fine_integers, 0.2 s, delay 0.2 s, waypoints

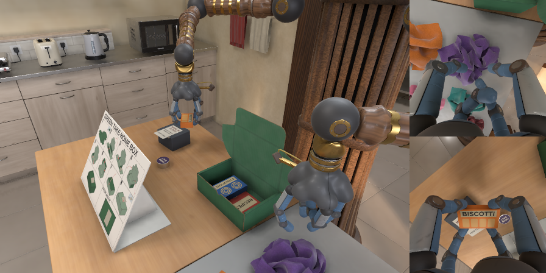R 496 -409 961, 0 0 -100, 100 10 0, 75, tips 0 -47 178, 46 -1 178, -2 48 178, -49 1 178. L 646 285 982, -1 1 -100, -69 -73 0, 0, tips 0 45 179, 45 0 179, 0 25 114, -5 0 175. Base. Camera 1117 470 1487, -55 -67 -50, -77 64 -1
49616,-40852,96106,-21073,-23289,84,7513,0,-4670,17827,4648,-93,17809,-169,4803,17767,-4879,112,17808,64577,28459,98177,-29103,11547,223,0,0,4489,17875,4485,-21,17893,31,2533,11414,-489,-45,17530,0,0,0

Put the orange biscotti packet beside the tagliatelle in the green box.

56396,-30878,98830,-23725,-20572,-54,6006,0,-3553,17417,3147,385,17308,142,3401,17366,-3181,-567,17216,64563,28445,98147,-29120,11558,202,7,0,4590,17958,4541,-32,17893,104,2543,11380,-474,-176,17527,26,-1,-4
